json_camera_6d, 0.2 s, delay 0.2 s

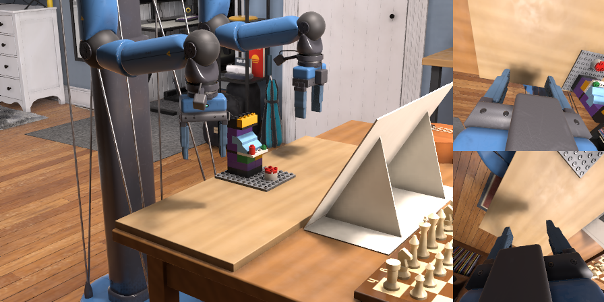R -49 1 1329, 1 95 31, 99 -6 15, 70. L 222 -110 1655, 2 95 31, -62 25 -74, 73. Base. Camera 561, -1 -95 -31
{"right": {"position": [-0.049, 0.001, 1.329], "rotation": [-0.159, -0.305, 0.939, 0.987, -0.057, 0.149], "gripper": 0.070}, "left": {"position": [0.222, -0.110, 1.655], "rotation": [0.786, 0.177, -0.592, -0.618, 0.254, -0.744], "gripper": 0.073}, "base": [0.000, 0.000, 0.000]}

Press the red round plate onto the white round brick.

{"done": true}
